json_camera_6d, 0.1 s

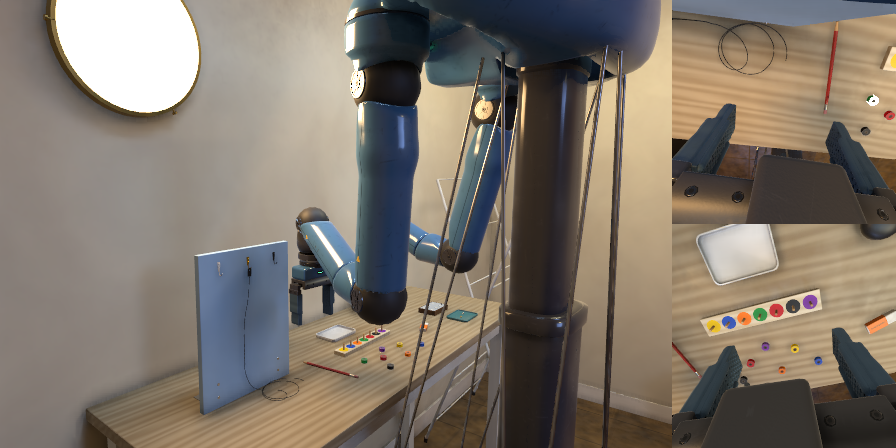R 108 181 1389, 0 99 12, 68 -8 73, 94. L -56 219 1079, 0 99 12, 68 -9 73, 94. Camera 1323, 0 -99 -12
{"right": {"position": [0.108, 0.181, 1.389], "rotation": [-0.730, -0.080, 0.678, 0.683, -0.084, 0.725], "gripper": 0.094}, "left": {"position": [-0.056, 0.219, 1.079], "rotation": [-0.730, -0.084, 0.678, 0.683, -0.085, 0.725], "gripper": 0.094}}

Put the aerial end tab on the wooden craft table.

{"right": {"position": [0.108, 0.181, 1.389], "rotation": [-0.730, -0.080, 0.678, 0.683, -0.084, 0.725], "gripper": 0.094}, "left": {"position": [-0.056, 0.219, 1.079], "rotation": [-0.730, -0.084, 0.678, 0.683, -0.085, 0.725], "gripper": 0.054}}
